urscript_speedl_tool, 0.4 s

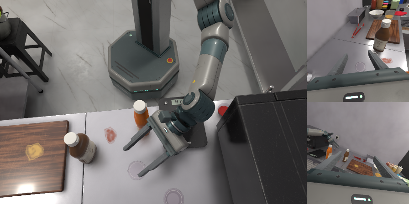R -494 462 677, 25 7 -97, -94 -20 -26, 128. L -74 694 139, -70 57 -44, -53 0 85, 82. Camera 1650, -2 90 44, 100 3 0

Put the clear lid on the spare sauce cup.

speedl(in_tool([0.000, 0.000, 0.000, 0.00, 0.00, 0.00]), a=5) # right
rq_move(0) # right
speedl(in_tool([-0.149, -0.001, 0.104, 0.00, 0.00, 0.00]), a=5) # left
rq_move(92) # left
